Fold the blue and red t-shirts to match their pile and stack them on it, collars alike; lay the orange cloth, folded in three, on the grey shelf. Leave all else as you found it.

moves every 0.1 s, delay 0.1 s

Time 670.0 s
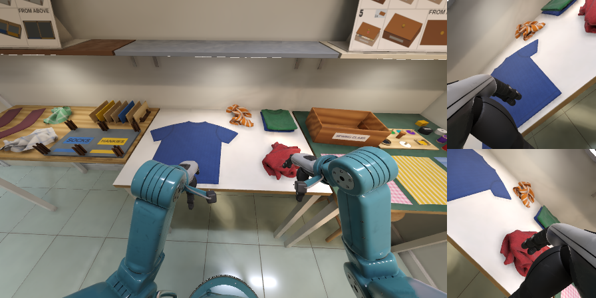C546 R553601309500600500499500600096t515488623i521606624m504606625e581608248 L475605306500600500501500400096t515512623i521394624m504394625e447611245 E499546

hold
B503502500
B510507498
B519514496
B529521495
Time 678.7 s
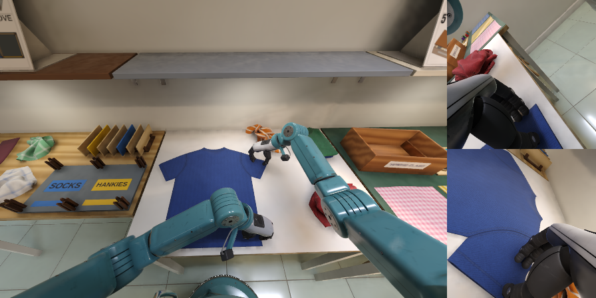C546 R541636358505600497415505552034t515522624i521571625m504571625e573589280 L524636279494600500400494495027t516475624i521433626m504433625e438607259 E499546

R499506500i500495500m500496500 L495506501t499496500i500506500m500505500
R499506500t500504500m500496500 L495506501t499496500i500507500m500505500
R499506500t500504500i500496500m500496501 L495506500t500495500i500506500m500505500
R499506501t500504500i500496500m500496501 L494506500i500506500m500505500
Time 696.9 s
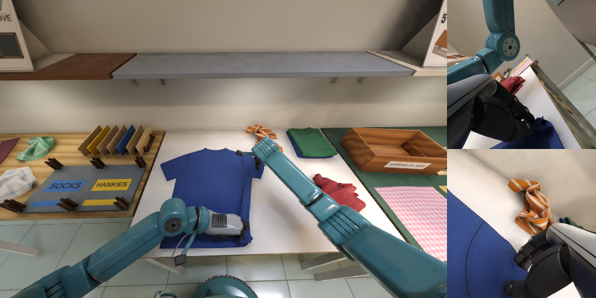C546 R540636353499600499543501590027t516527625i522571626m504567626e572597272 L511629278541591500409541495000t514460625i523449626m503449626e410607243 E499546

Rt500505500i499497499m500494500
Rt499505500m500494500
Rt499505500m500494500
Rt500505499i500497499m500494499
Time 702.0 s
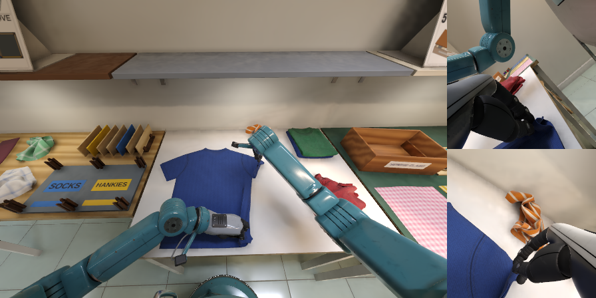C546 R535623351499600498543502590000t517554622i521564625m504544623e570594275 L511629278541591500409541495000t514460625i523449626m503449626e410607243 E499546

R498498500
hold
Rt500505497m500502500
hold
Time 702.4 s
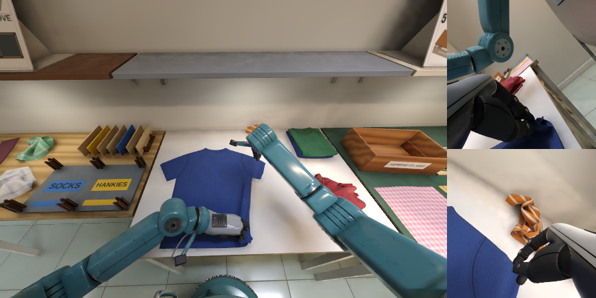C546 R534622351499600498543502590000t517554622i521564625m504543623e569594276 L511629278541591500409541495000t514460625i523449626m503449626e410607243 E499546

R500501500t500504497
R501502500t499493501i500501500m500509502
R502503500t499475504i500513501m498527504
R504504500501500500500t499462504i500520501m499536504
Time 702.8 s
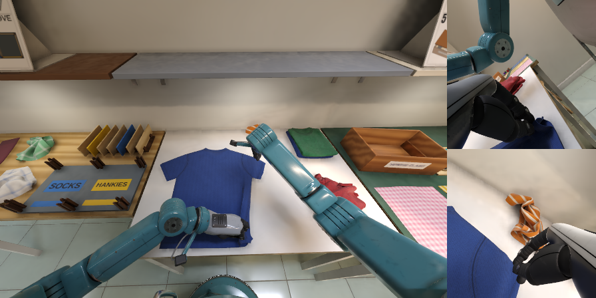C546 R535622351499600498543502590000t517551621i521564625m504548624e570594275 L511629278541591500409541495000t514460625i523449626m503449626e410607243 E499546

R505504499t498461503i500520501m500532501
R505505499501500499500t499473500
R505506500
R504506500t500495499m501503499
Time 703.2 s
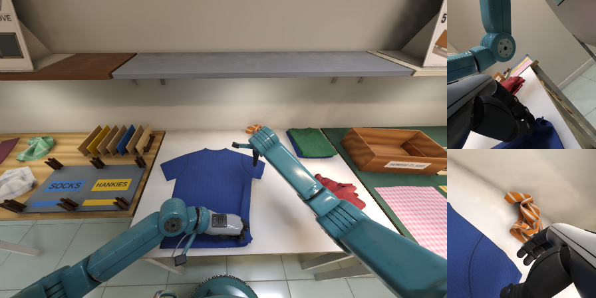C546 R537624351500600499543501590058t515511625i521585626m504584626e571595274 L511629278541591500409541495000t514460625i523449626m503449626e410607243 E499546

R504506500501500500500
R503507500
R503507500
R502507500
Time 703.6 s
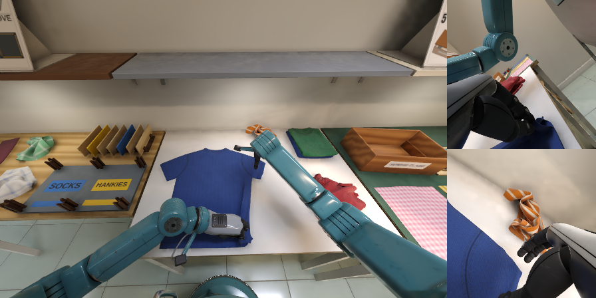C546 R538627351500600500543500590062t515509624i521586626m504586625e573596272 L511629278541591500409541495000t514460625i523449626m503449626e410607243 E499546

R501507500
R500508499
R499508499
R499508500
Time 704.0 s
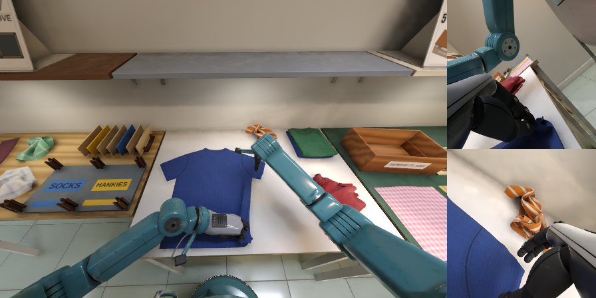C546 R539630351500600500543500590062t515509624i521586626m504586625e573597271 L511629278541591500409541495000t514460625i523449626m503449626e410607243 E499546

R499507500
R500507500
R500507500
R499508500
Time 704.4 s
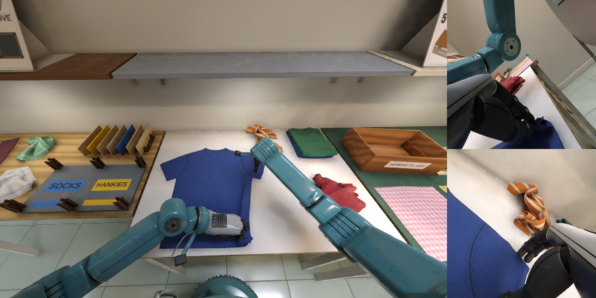C546 R539634351500600500543500590062t515509624i521586626m504586625e572598271 L511629278541591500409541495000t514460625i523449626m503449626e410607243 E499546

R499508500
R500506499
R500504499
hold
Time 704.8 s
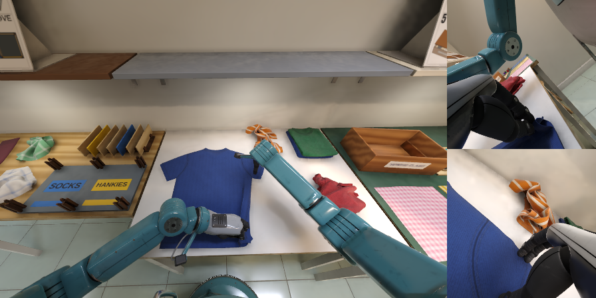C546 R539636351500600501543499590062t515508624i521586626m504585625e572599270 L511629278541591500409541495000t514460625i523449626m503449626e410607243 E499546

hold
Rt500503500i500499499m500498500
R499504498t500506500i500497499m500495500e503499500
R498504497i500496500
R499504496i500494500
R499504496t500505500i500494500m500496500
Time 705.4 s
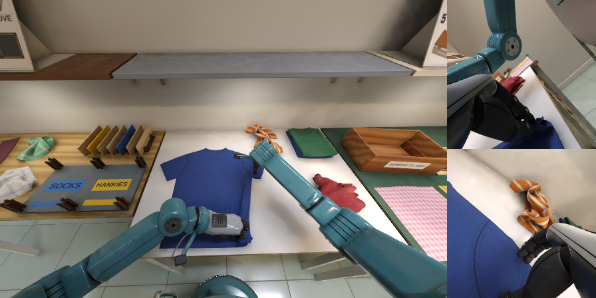C546 R538636351500600501543499590057t515511624i521583625m504582625e573598270 L511629278541591500409541495000t514460625i523449626m503449626e410607243 E499546

R499504496i500495500m500496500
R499504496t500504500i500495500m500496500
R499504496t500504500i500495500m500496500
R499504496t500504500i500495500m500496500
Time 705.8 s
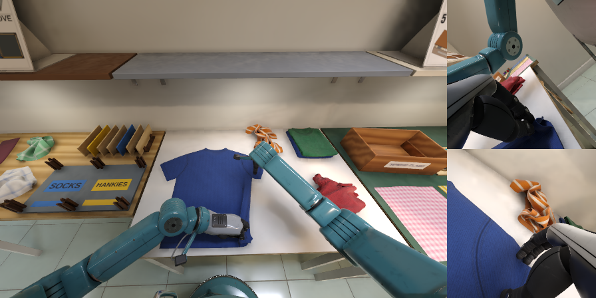C546 R538636350500600501543499590049t515515624i521579625m505579625e573599270 L511629278541591500409541495000t514460625i523449626m503449626e410607243 E499546

R499504496t500504500i500495500m500496500
R499504496t500504500i500495500m500496500
R499504495t501504500i500495500m500496500
R499504495t501504500i500495500m500495500
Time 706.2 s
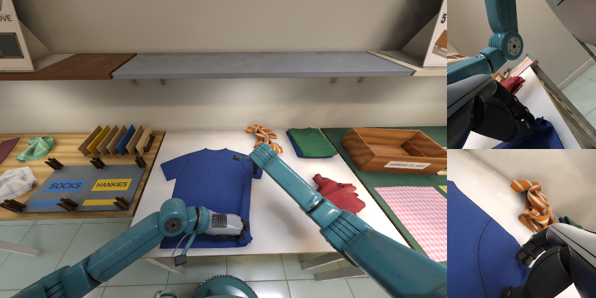C546 R538636349500600501543499590044t515518624i521577626m505577625e573599269 L511629278541591500409541495000t514460625i523449626m503449626e410607243 E499546

R499504496t500504500i500495500
R498504496i500494500m499500500
R498504495t500504500i500494500
R498504495i500493500
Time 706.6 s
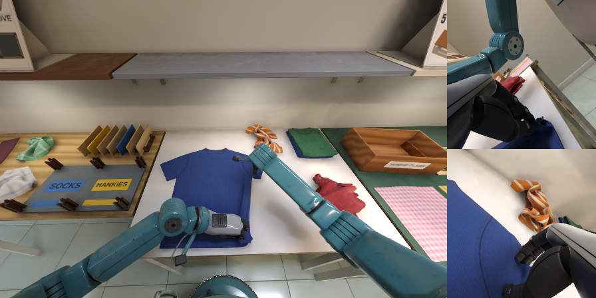C546 R537636348500600501543499590038t515522624i521573626m504577625e573599268 L511629278541591500409541495000t514460625i523449626m503449626e410607243 E499546

R498504495t500503500i500493499
R498504495t500503500i500497499m500499500
R498504495t500503500
R499504495t500503500m500499500
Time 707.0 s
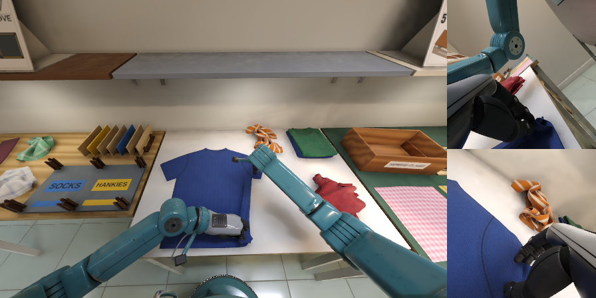C546 R537636347500600502543499590034t515526624i521570626m504579625e573600268 L511629278541591500409541495000t514460625i523449626m503449626e410607243 E499546

R499504496t500503500m500499500
Rm500499500
Rt500503500m500499500
Rm500499500
Rt500503500m500499500
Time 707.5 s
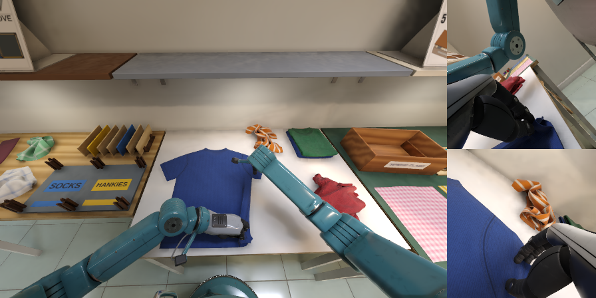C546 R536636346500600501543499590030t515531624i521570625m504582625e573600268 L511629278541591500409541495000t514460625i523449626m503449626e410607243 E499546

Rm500499500
Rt500503500
Rm500499500
Rt500503500
R500503499t500503500
R500502499t500503500m500499500
R500502498t500504500
Rt500504500
R500501498t500504500m500499500
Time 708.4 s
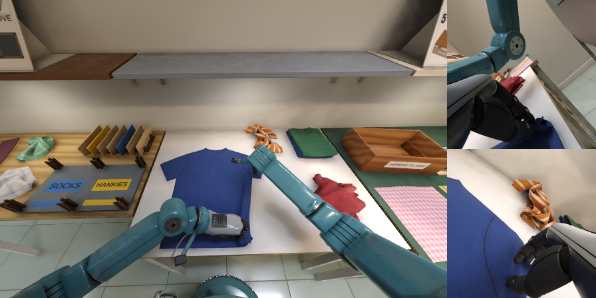C546 R536636346500600501543499590027t515534625i521570625m504583625e573600268 L511629278541591500409541495000t514460625i523449626m503449626e410607243 E499546

R499501497t500505500
R499502497t500505500m500499500
R499501497t500505500m500499500
Rt500506499m500499500
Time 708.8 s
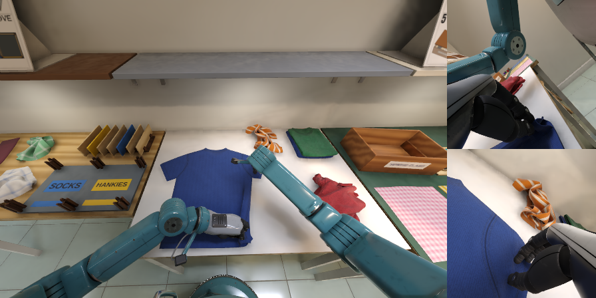C546 R536636345500600501543499590024t515539625i521569625m504585626e573600267 L511629278541591500409541495000t514460625i523449626m503449626e410607243 E499546

R500501498t500507499m500499499
Rt500506499m500499499
Rm500499500
Rm500499500
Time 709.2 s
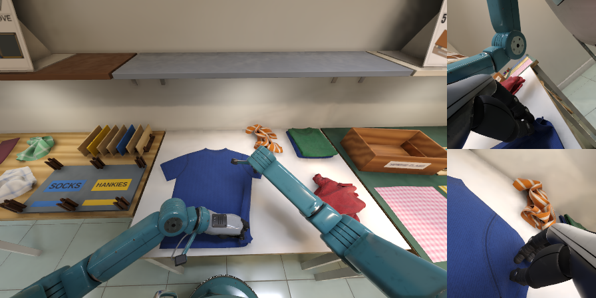C546 R536636344500600501543499590018t515545624i521569625m504588625e573600267 L511629278541591500409541495000t514460625i523449626m503449626e410607243 E499546

Rm500499500
Rt500501500m500499500
Rt500499500
Rt501508496i499493499m500496500
Rt502519490i499485496m500491499
Rt503526485i499481493m500488498
Rt503520489i500485495
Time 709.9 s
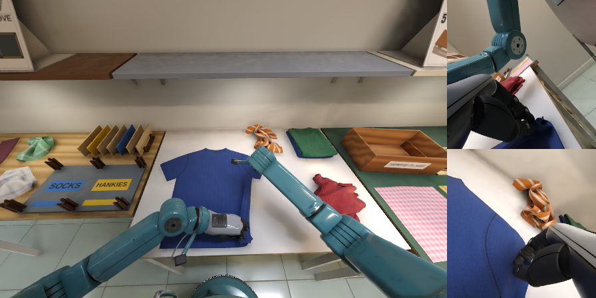C546 R536636344500600501543499590003t515556619i521563624m504585625e573600267 L511629278541591500409541495000t514460625i523449626m503449626e410607243 E499546

R499501499t503516491m500490499
Rt501485507i500504502m500501501
Rt500488506i499499501
Ri499498501
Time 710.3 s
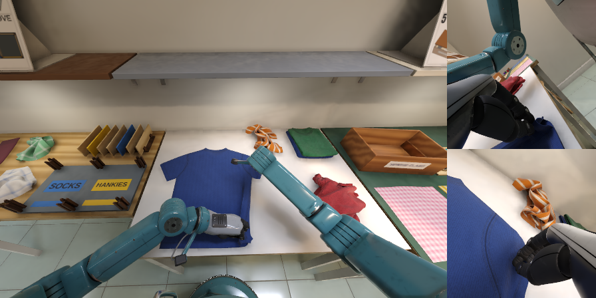C546 R536636345500600501543499590009t515550622i521564625m505585625e573600267 L511629278541591500409541495000t514460625i523449626m503449626e410607243 E499546

Rt500497502i500496500
Ri500495500m499500500
Ri500495500
Ri500495500
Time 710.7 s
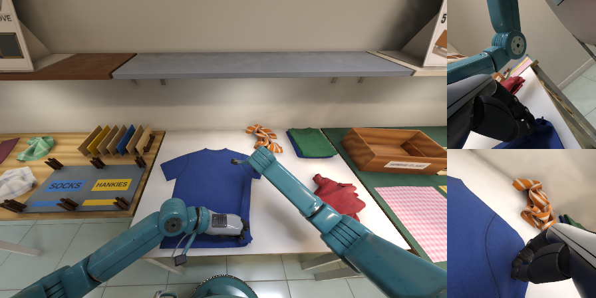C546 R536636344500600501543499590011t515547624i521560626m504587625e573601267 L511629278541591500409541495000t514460625i523449626m503449626e410607243 E499546

Ri500494500
Ri500493500
Ri500492499
Ri500491498m500499500
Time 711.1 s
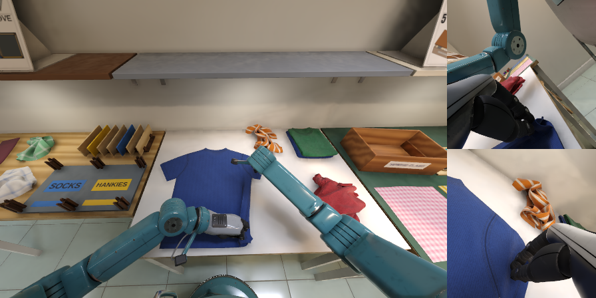C546 R536636345500600501543499590011t515546625i522556627m504587626e573600267 L511629278541591500409541495000t514460625i523449626m503449626e410607243 E499546

Rt501505499
Rt502517493i498486494m500494499
Rt504529487i497480491m500490499
Rt505532484i497477489m500488498
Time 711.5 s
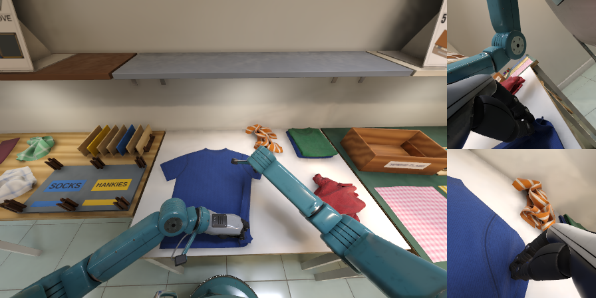C546 R536636345500600501543499590003t512551623i522553626m504585625e573600267 L511629278541591500409541495000t514460625i523449626m503449626e410607243 E499546

Rt507527486
Rt507518490
hold
R499498498t507504498i499493496
R499495499t503479506i501513502m500494500
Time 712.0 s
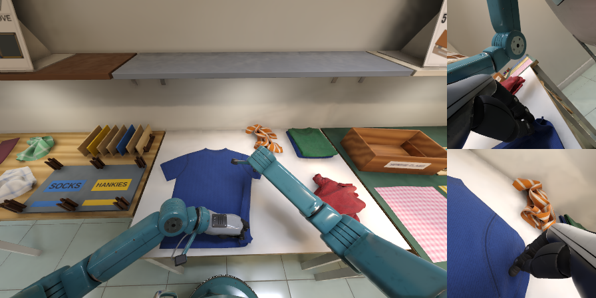C546 R536636345500600501543499590000t510563618i521545623m504583625e573600267 L511629278541591500409541495000t514460625i523449626m503449626e410607243 E499546

R499491500500499500500t504463507i501525503m500495501
R500487500500496500500t501457506i502530503m500498501
R501488503500491500500t502466503i500521501
R501492505500485500500t502481500i499513500
